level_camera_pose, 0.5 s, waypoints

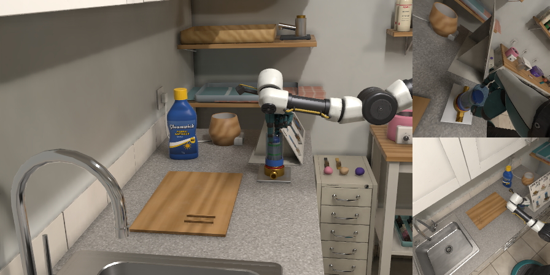R 207 461 1468, -1 100 0, 42 0 91, 33, tips 17 15 124, 15 80 125, 6 45 63, -10 43 56, -22 42 51. Base. Camera 603, -1 30 95, 100 4 0
R552615617499600500542500591033t500500500i500500500m500500500r500500500l500500500 B500500500

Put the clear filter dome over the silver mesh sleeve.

R552616617500600500533500594047t499489500i500510500m500499505r500498504l500498504
